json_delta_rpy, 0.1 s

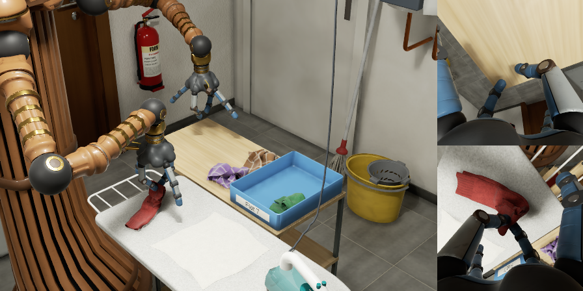R 463 -102 968, -3 1 -100, 48 87 0, 0, tips 0 -12 175, 116 0 177, 1 8 172, -116 0 177. L 417 412 979, 0 0 -100, -15 -99 0, 34, tips 0 27 179, 146 0 157, 0 -27 179, -146 0 158. Base. Camera 1269 -1575 2124, -32 80 -52, 93 36 -2

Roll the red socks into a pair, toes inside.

{"right": {"position": {"x": 0.5, "y": 2.4, "z": -1.1}, "rotation": {"roll": 0.3, "pitch": 0.4, "yaw": -0.6}}, "left": {"grip": 0.18}}
